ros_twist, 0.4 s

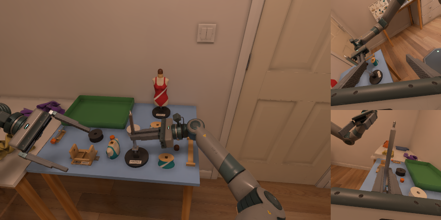R 676 -162 143, 18 97 -17, 98 -18 0, 11. L 544 16 242, -24 -86 -46, -84 42 -34, 128. Base. Camera 80 -215 719, 79 -11 -60, -14 -99 -1

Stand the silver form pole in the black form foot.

right_twist: {linear: {x: -0.001, y: 0.001, z: 0.000}, angular: {x: -0.01, y: 0.01, z: 0.00}}
right_gripper: {position: 0.053}
left_twist: {linear: {x: 0.000, y: 0.000, z: 0.000}, angular: {x: 0.00, y: 0.00, z: 0.00}}
left_gripper: {position: 0.128}
cmd_vel: {linear: {x: 0.000, y: 0.000}, angular: {z: 0.000}}
